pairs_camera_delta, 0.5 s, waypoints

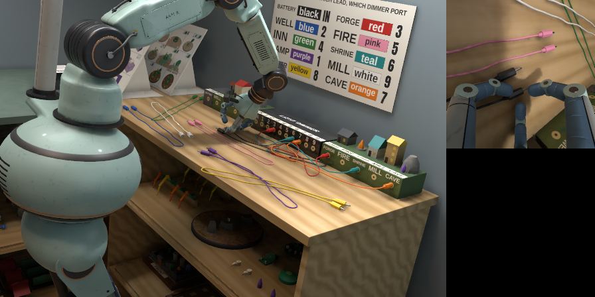R 16 -70 1731, -56 61 56, 18 -57 80, 27, tips 0 -22 133, 18 11 133, -19 11 132. Base. Camera 539, 11 -93 -34

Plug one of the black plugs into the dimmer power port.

position x=+22 y=+1 z=+15 rotation rx=-2.2 ry=+20.6 rz=+7.5 grip=-1 index index_x=+0 index_y=+0 index_z=-1 middle middle_x=+0 middle_y=+0 middle_z=+0 | base forward=+0 left=+0 turn_left=+0.0
